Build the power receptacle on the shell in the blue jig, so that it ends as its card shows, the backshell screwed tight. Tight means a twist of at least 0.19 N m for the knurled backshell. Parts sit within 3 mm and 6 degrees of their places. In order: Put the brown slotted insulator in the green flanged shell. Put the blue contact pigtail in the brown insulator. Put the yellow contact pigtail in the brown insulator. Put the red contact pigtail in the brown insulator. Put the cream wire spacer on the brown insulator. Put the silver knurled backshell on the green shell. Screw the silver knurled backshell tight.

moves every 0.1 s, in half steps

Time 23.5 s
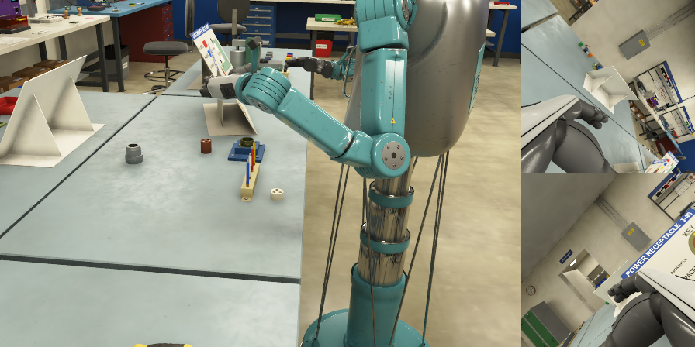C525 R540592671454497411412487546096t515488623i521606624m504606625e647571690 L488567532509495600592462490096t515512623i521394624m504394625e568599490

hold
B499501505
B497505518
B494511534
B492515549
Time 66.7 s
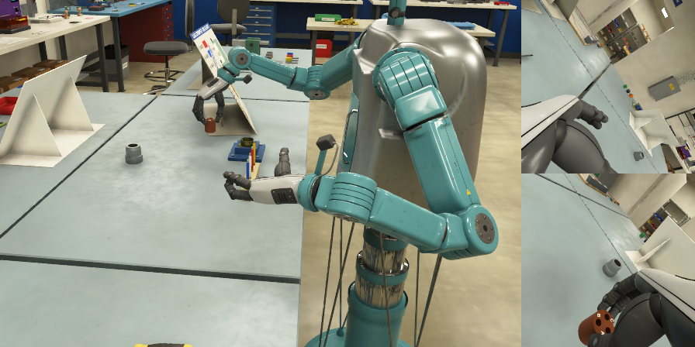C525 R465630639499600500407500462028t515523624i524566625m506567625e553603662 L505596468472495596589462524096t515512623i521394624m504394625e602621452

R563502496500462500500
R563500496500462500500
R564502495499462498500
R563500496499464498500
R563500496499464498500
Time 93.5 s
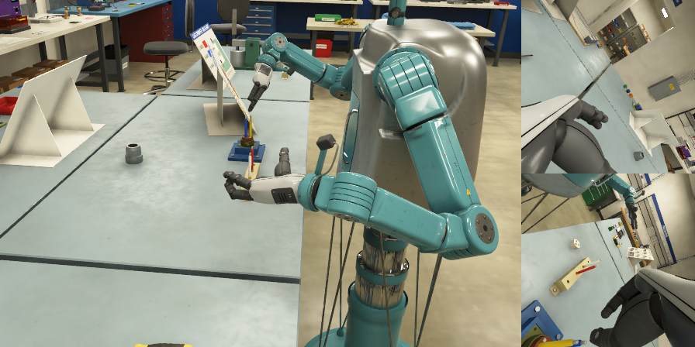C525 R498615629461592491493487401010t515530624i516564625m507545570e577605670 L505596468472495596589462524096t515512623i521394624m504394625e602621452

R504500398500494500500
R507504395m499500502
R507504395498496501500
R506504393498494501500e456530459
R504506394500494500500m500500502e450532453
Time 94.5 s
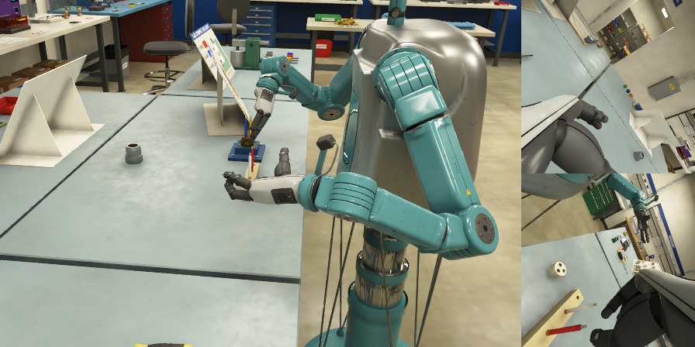C525 R500625585462592488500487401009t515529624i515564626m506543574e563618653 L505596468472495596589462524096t515512623i521394624m504394625e602621452

R500518500500500500500
hold
hold
hold
R500508500
R500516500
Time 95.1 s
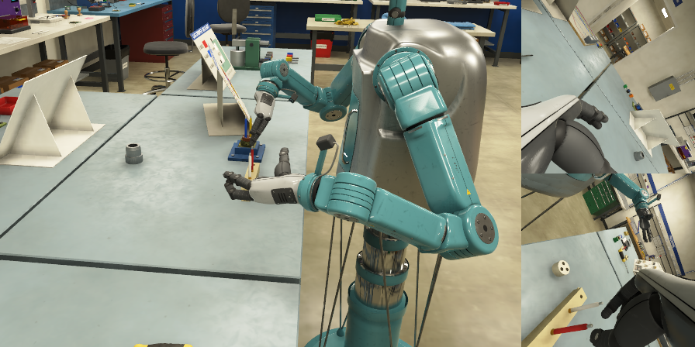C525 R500627585462592488500487401009t515529624i515564626m506543574e564618653 L505596468472495596589462524096t515512623i521394624m504394625e602621452

R502526499
R500532500
R500530500
R500522500
R500512500
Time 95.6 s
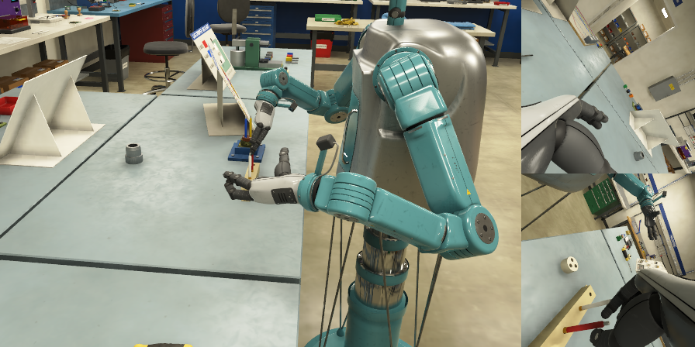C525 R500634585462592488500487401009t515529624i515564626m506543574e568620653 L505596468472495596589462524096t515512623i521394624m504394625e602621452

hold
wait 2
Rt500504501i501493500
hold
Rt500504500i501493499
Rt500506500i501493500
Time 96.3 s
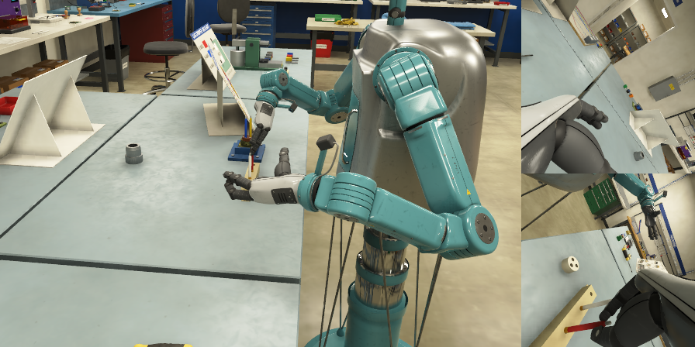C525 R500634585462592488500487401003t515533625i516557626m506543574e568620653 L505596468472495596589462524096t515512623i521394624m504394625e602621452

Rt500506500i501494500
Ri501494500
Rt500503499
Rt501507497i501491497m500500497
Ri501492497
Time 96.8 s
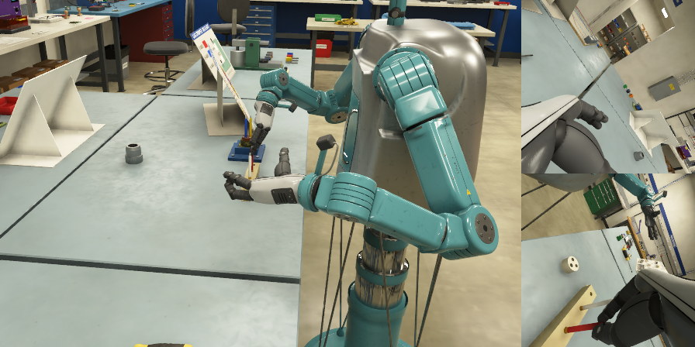C525 R500634585462592488500487401000t515535625i517554626m506543574e568620653 L505596468472495596589462524096t515512623i521394624m504394625e602621452

Rt501509497i501491497m500500497
Rm500500497
hold
Rm500500497
R500498500
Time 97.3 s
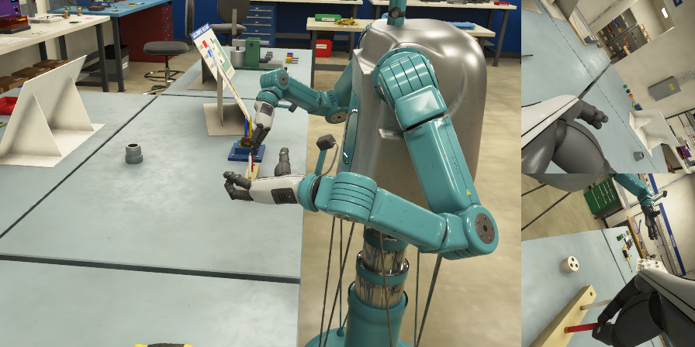C525 R500634585462592488500487401000t515535625i516553626m506544568e568620653 L505596468472495596589462524096t515512623i521394624m504394625e602621452

R500488500m500500497
R500474500
R500458500
R500444500m500501498
R500426500e457482499
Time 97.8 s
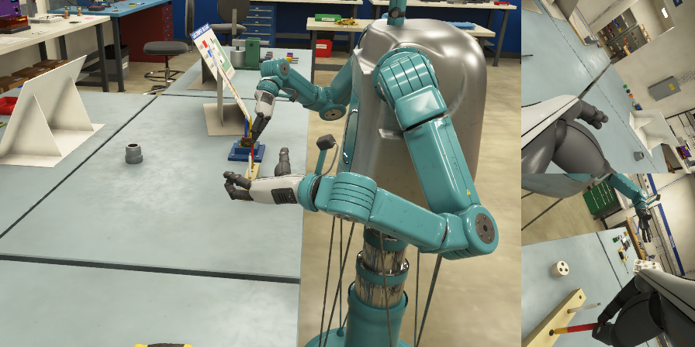C525 R500624585462592488500487401000t515535625i516553626m506544565e564618653 L505596468472495596589462524096t515512623i521394624m504394625e602621452

R499410503500502500500e446476499
R500400513500508500500e445466507
R498400528499518498500e452458515
R496420542499526498500e475462521
R495446554500534500500e497472526
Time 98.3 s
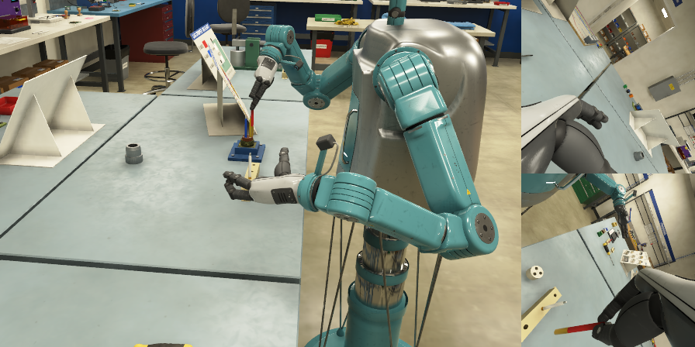C525 R500601592461592493486487402000t515535625i516553626m506545565e552609656 L504596468472495596589462524096t515512623i521394624m504394625e602621452

R493468559500536500500
R494480561500538500500
R491490560500538500500
R493494559500538500500
R493496559500538500500
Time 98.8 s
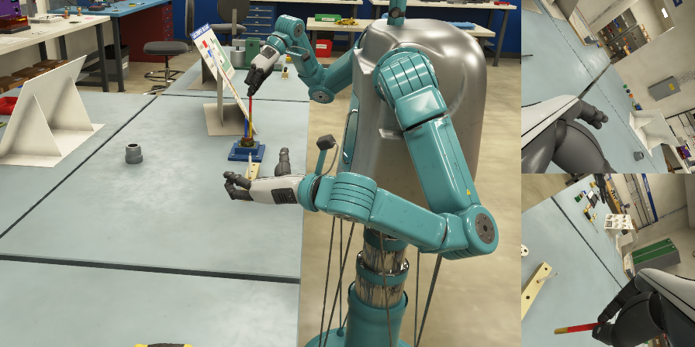C525 R498597608461592506453487413000t515535625i516553626m506545565e558606663 L505596468472495596589462524096t515512623i521394624m504394625e602621452

R493496559500538500500
R493496559501536502500e524496513
R493496559503536501500e519498511
R492494562502538499500
R491494560500538500500
